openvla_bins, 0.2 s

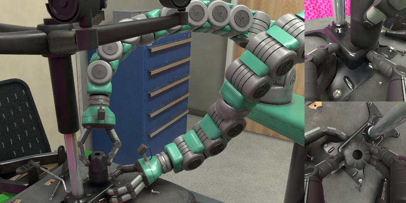R -148 161 885, 2 98 -20, -95 -4 -30, 39, tips 0 -28 145, 12 29 146, -12 28 146. L -116 234 900, -91 36 -19, -31 -32 90, 53, tips 0 29 145, 12 -37 146, -12 -45 146. Camera 1281, 1 -94 -33

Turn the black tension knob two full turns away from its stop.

129 128 128 128 165 140 48 128 128 128 128 128 128 128 128 128 128 128 128 128 128 128 76 128 128 128 128 128 128 128 128 128
